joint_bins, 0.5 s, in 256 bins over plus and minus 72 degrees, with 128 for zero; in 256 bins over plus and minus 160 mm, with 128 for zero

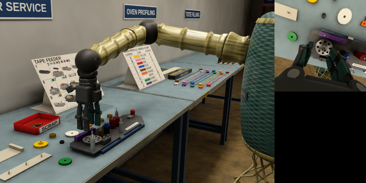R joints 99 28 76 97 97 80 -84, 753 -8 101, 0 0 -100, -46 -89 0, 52. Torso joints 617. Base. Camera 550 985 488, 3 -97 -25, -100 -3 2

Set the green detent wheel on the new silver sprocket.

124 110 130 106 129 129 125 119 128 128 128 128
